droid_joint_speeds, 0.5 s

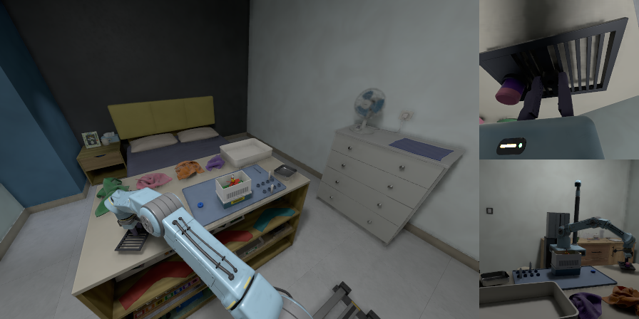R joints -24 67 7 50 -28 75 -51, 683 306 53, 0 0 -100, -86 51 0, 25. Torso joints 516. Base. Camera 18 138 728, 74 -44 -50, -51 -86 0

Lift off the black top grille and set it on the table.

[0.00, 0.02, 0.00, 0.00, 0.01, -0.03, 0.01, 1.00, 0.000, 0.000, -0.003, 0.000]
